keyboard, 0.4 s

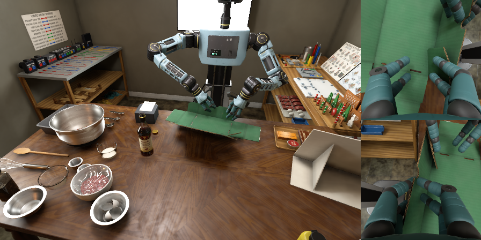R 195 640 1062, 66 73 -16, -19 -4 -98, 0, tips 18 -12 132, 19 0 127, -19 5 129, -19 -8 131. L 293 633 976, -39 92 7, 18 0 98, 41, tips 19 29 131, 19 -28 131, -19 -28 131, -19 26 132. Base. Camera 1581, -1 56 83, 100 1 0

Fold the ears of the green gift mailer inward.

R> index 0 1 1 middle 0 1 0 L> d11 r44 s8 q21 l1 x1 ring 0 1 0
